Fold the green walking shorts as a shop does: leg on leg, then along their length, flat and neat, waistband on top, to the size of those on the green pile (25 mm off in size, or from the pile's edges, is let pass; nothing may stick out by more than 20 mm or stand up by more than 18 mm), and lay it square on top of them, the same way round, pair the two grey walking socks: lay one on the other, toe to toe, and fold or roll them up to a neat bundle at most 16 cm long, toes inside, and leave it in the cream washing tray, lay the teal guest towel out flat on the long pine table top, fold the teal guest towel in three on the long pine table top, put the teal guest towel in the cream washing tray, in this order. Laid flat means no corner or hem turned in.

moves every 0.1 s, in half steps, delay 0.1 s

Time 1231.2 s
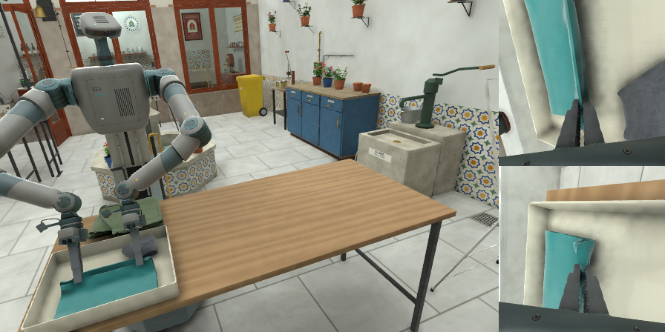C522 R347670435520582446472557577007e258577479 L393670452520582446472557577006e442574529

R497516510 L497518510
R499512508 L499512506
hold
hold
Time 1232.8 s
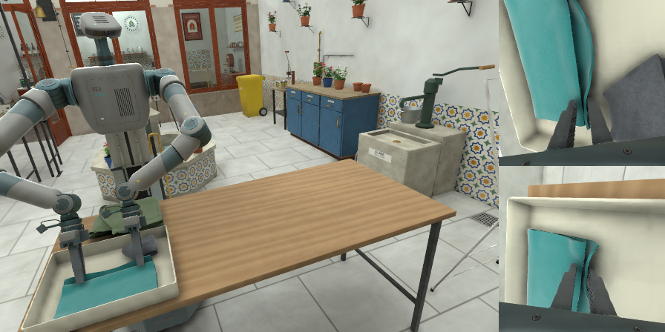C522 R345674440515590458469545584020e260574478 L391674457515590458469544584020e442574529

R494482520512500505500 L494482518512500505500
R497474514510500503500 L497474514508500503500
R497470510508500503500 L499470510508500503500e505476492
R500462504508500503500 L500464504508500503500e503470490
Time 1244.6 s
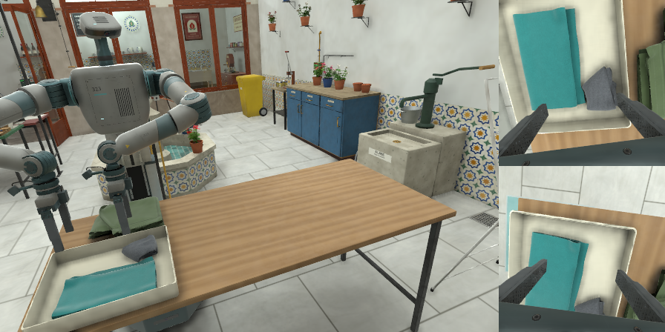C522 R335638452504599490466510593128e252547472 L382638470503600491465510593128e447549523

R450466594510500503500 L457466601510500503500
R452466592510500503500e457478514 L459466601510500503500
R452468592510500505500 L459468601510500503500
R454470588510500505500 L461470595510500503500
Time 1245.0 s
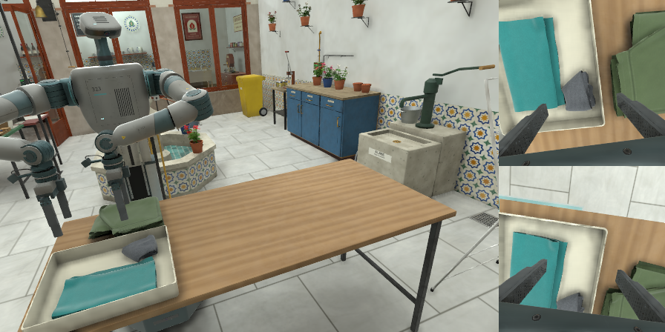C522 R327633466502600495466506594128e244544475 L375633485502600495465505594128e449546524

R466478565 L472478572
R481486538506500503500
hold
R499498506
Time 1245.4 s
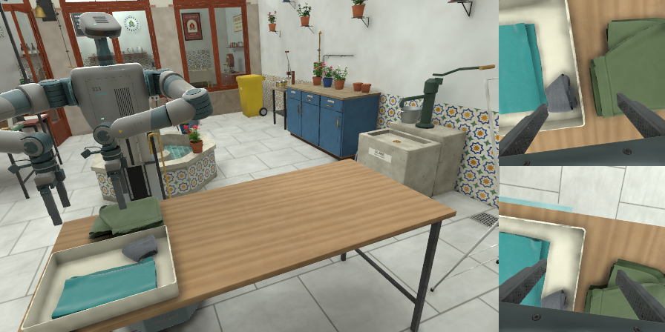C522 R321629477501600499465501594128e238542477 L369629497501600499465501594128e449546524

hold
hold
hold
hold
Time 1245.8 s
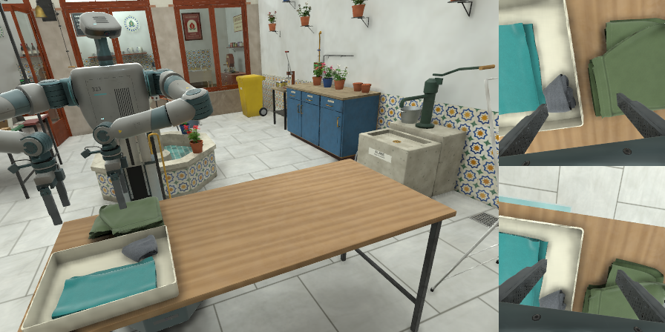C522 R321629477500600500466500594128e238542477 L369629498500600499465501594128e449546524

R502498504
R502498504 L502498502
hold
hold
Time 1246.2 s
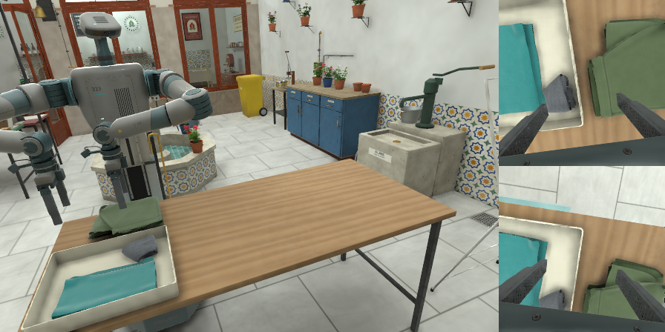C522 R321629477500600500466500594128e238542477 L369629498500600499465501594128e448546524

hold
hold
hold
hold
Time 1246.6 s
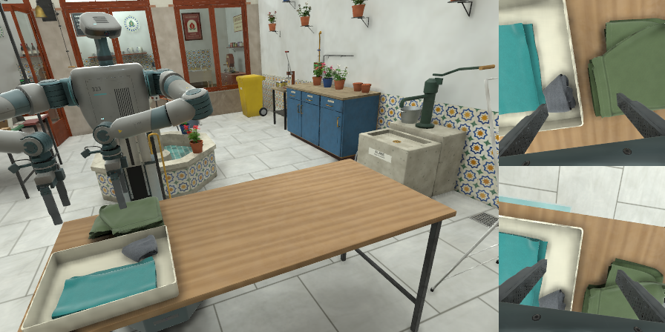C522 R321629478500600500466500594128e238542477 L369629498500600499465501594128e449546524

done
